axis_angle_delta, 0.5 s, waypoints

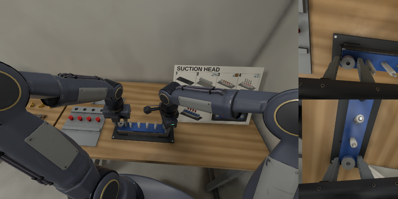R 391 77 65, 0 0 -100, 83 55 0, 39. L 329 283 67, 0 -1 -100, 32 -95 1, 39. Base. Camera 46 29 632, 63 24 -74, 36 -93 0

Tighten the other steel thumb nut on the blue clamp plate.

right position: 0.0 0.0 -0.1; rotation: 0.00 0.00 1.00 64.6
left position: 0.0 0.0 0.0; rotation: 0.00 0.01 1.00 52.8
